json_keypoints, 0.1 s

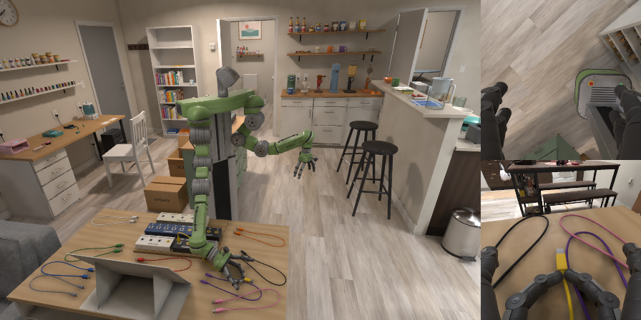R 663 -369 809, 81 42 -40, 46 -89 2, 126, tips 18 -84 142, 18 82 143, -18 11 145, -18 -5 142. L 362 385 942, 0 0 -100, 0 -100 0, 126, tips 18 74 147, 18 -74 147, -18 -74 147, -18 74 147. Base. Camera 1344 -870 1775, -73 54 -43, 61 79 -4
{"right": {"points": [565.3, -419.6, 857.1, 629.0, -304.7, 807.2, 696.9, -434.1, 809.9], "thumb": [18.4, -83.8, 142.4], "index": [18.4, 82.5, 142.8], "middle": [-18.4, 11.1, 145.5], "ring": [-18.4, -4.7, 141.9]}, "left": {"points": [362.3, 385.0, 1061.9, 362.1, 312.0, 941.9, 362.2, 458.1, 942.0], "thumb": [18.4, 74.0, 146.6], "index": [18.4, -74.1, 146.5], "middle": [-18.4, -74.1, 146.5], "ring": [-18.4, 74.1, 146.5]}, "base": [0.0, 0.0, 0.000]}

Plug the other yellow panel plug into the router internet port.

{"right": {"points": [563.9, -417.5, 852.2, 626.6, -302.0, 802.6, 694.9, -431.2, 803.4], "thumb": [18.4, -83.7, 142.4], "index": [18.4, 82.8, 142.7], "middle": [-18.4, -6.7, 136.9], "ring": [-18.4, 2.4, 137.1]}, "left": {"points": [362.5, 384.9, 1061.9, 362.3, 312.0, 941.8, 362.4, 458.1, 942.0]}, "base": [0.0, -0.1, 0.000]}
